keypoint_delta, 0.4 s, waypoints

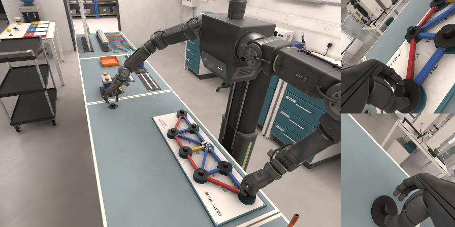R -349 698 1176, 0 100 0, -88 0 -47, 37, tips 12 14 104, 20 63 105, 5 63 105, -9 34 56, -18 33 50. L 315 689 515, -2 100 -2, 99 2 14, 18, tips 13 -22 105, 20 -53 106, 5 -53 106, -8 -36 47, -18 -35 43. Base. Camera 737, 2 55 83, 100 -3 0

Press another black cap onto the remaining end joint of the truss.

R501522501489501496510501507t500506500i500495500m500493500r500500500l500500500 L499497500507500500494500498t500504500i500497500m500497500r500500500l500500500 B500500500
